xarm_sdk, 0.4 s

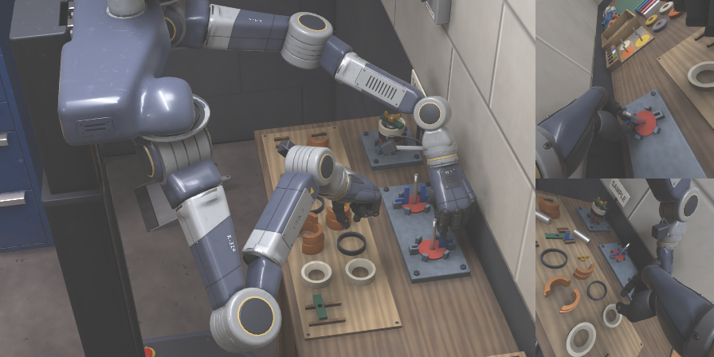R 400 -120 120, 0 0 -100, 87 50 0, 4, tips 15 33 124, 16 60 125, 7 44 74, -10 41 66, -22 39 60. L 586 -123 60, 3 -3 -100, -11 99 -3, 0, tips 15 -36 125, 17 -51 125, 6 -45 66, -10 -42 59, -21 -40 54. Base. Camera 112 -1357 1299, 8 76 -64, 99 -14 -5
right.set_servo_cartesian([400.1, -119.5, 120.3, 179.9, -0.1, 119.8])
right.set_gripper_position(34)
right.move_thumb(15.1, 33.1, 124.2)
right.move_index(15.6, 60.5, 125.3)
right.move_middle(6.6, 43.6, 74.0)
right.move_ring(-9.8, 40.5, 65.7)
right.move_little(-21.6, 39.0, 59.6)
left.set_servo_cartesian([585.9, -123.4, 60.4, -178.2, 1.3, -173.8])
left.set_gripper_position(0)
left.move_thumb(14.9, -35.8, 125.0)
left.move_index(16.8, -50.9, 125.4)
left.move_middle(6.5, -44.6, 66.1)
left.move_ring(-10.4, -41.8, 59.2)
left.move_little(-21.4, -40.3, 54.0)
base.move(0.0, 0.0, 0.0)

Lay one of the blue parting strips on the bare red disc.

right.set_servo_cartesian([400.2, -119.5, 120.3, 179.9, 0.0, 119.8])
right.set_gripper_position(37)
right.move_thumb(15.0, 33.2, 124.2)
right.move_index(15.3, 60.9, 125.4)
right.move_middle(6.6, 43.3, 73.7)
right.move_ring(-9.8, 40.5, 65.4)
right.move_little(-21.2, 38.9, 59.1)
left.set_servo_cartesian([585.9, -123.4, 60.2, -178.2, 1.3, -173.8])
left.set_gripper_position(89)
left.move_thumb(14.9, -29.0, 124.7)
left.move_index(14.8, -63.8, 126.4)
left.move_middle(6.5, -43.6, 71.1)
left.move_ring(-10.4, -41.8, 61.2)
left.move_little(-21.4, -40.3, 56.0)
base.move(0.0, -0.1, 0.0)
